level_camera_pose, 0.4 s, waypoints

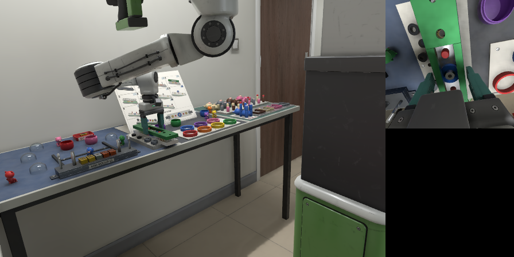R -192 318 1141, 0 100 0, 77 0 63, 68. Base. Camera 1171, -2 27 96, 100 7 0
R452580535500600500577500563068 B500500500

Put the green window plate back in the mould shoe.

R452579535500600500577500563027
